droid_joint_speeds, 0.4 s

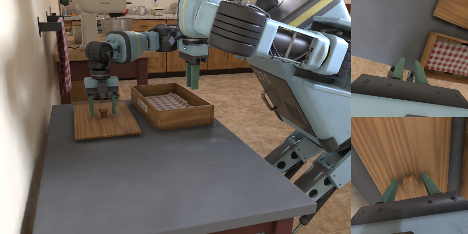R joints 122 18 -92 57 -90 86 -55, 665 -149 34, 0 1 -100, -100 -8 0, 63. L joints 139 25 -86 118 -74 92 -77, 395 56 170, 0 0 -100, 16 -99 0, 24. Torso joints 291. Base. Camera 651 1035 416, -19 -92 -33, -98 20 0

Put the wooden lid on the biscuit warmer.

[0.00, 0.00, 0.00, 0.00, 0.00, 0.00, 0.00, 0.77, 0.00, 0.00, 0.00, 0.00, 0.00, 0.00, 0.00, 0.78, 0.000, 0.000, 0.000, 0.000]
